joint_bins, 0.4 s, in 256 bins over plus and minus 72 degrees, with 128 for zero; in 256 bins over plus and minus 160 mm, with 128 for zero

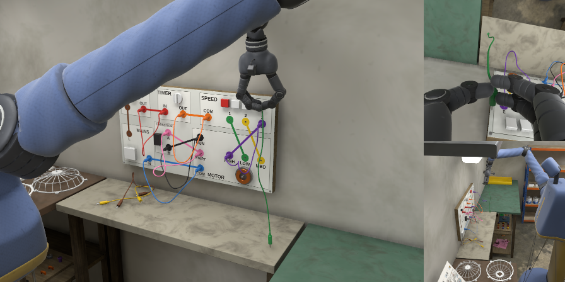R joints 146 52 -133 107 -78 22 39, 738 -441 1248, 20 -1 -98, -13 99 -3, 0, tips 0 -13 159, 15 3 161, -15 12 161. Torso joints 699. Base. Camera -398 -933 1526, 83 48 -29, 50 -87 -1

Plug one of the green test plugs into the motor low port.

120 126 130 138 136 120 143 0 128 128 128 128 128 128 128 128 128 129 128 128 128
